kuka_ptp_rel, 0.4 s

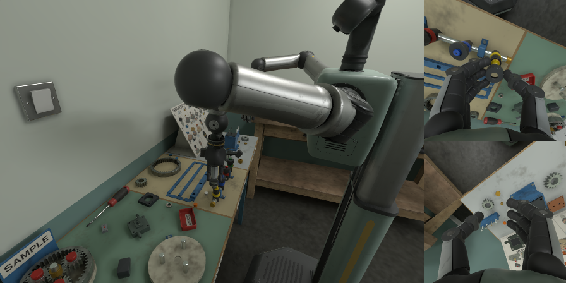R joints 126 60 -125 113 -82 14 67, 471 -363 174, 0 -1 -100, 33 94 -1, 43, tips 0 -31 145, 23 28 146, 0 29 147, -23 29 146. L joints 114 50 -120 131 -72 4 103, 401 234 106, 0 1 -100, -43 90 1, 29, tips 0 23 145, 23 -17 146, 0 -24 147, -23 -17 146. Torso joints 722. Base. Camera 120 790 553, 43 -80 -42, -88 -48 3

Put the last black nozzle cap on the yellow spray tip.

R: GRIP(42.5)
L: PTP_REL {A1 -0.01, A2 -0.08, A3 0.18, A4 0.62, A5 -0.05, A6 -0.09, A7 0.70}
L: GRIP(14.3)
